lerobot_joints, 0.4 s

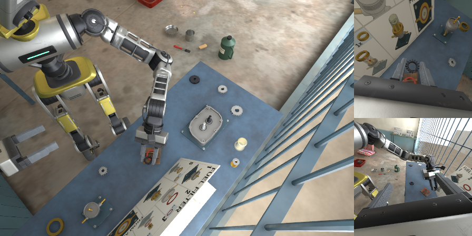R joints 53 27 -22 94 -63 88 -69, 428 -56 316, -23 94 -24, 87 31 38, 110. L joints 45 43 -38 95 -113 67 -12, 564 185 107, 48 -46 -74, -69 -72 0, 34. Torso joints 429. Base. Camera 821 162 905, -40 23 -89, 48 88 1
{"right_j1.pos": 52.6, "right_j2.pos": 27.0, "right_j3.pos": -22.4, "right_j4.pos": 94.2, "right_j5.pos": -62.8, "right_j6.pos": 87.7, "right_j7.pos": -69.1, "right_grip.pos": 100, "left_j1.pos": 44.6, "left_j2.pos": 42.9, "left_j3.pos": -37.7, "left_j4.pos": 95.4, "left_j5.pos": -113.1, "left_j6.pos": 66.5, "left_j7.pos": -11.6, "left_grip.pos": 31, "t1.pos": 429.4, "forward.pos": 0.0, "left.pos": 0.0, "turn_left.pos": 0.0}

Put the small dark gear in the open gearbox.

{"right_j1.pos": 52.6, "right_j2.pos": 27.0, "right_j3.pos": -22.4, "right_j4.pos": 94.2, "right_j5.pos": -62.8, "right_j6.pos": 87.7, "right_j7.pos": -69.0, "right_grip.pos": 100, "left_j1.pos": 37.8, "left_j2.pos": 55.5, "left_j3.pos": -30.5, "left_j4.pos": 95.0, "left_j5.pos": -101.5, "left_j6.pos": 64.0, "left_j7.pos": -21.3, "left_grip.pos": 22, "t1.pos": 429.3, "forward.pos": -0.2, "left.pos": 0.0, "turn_left.pos": 0.0}
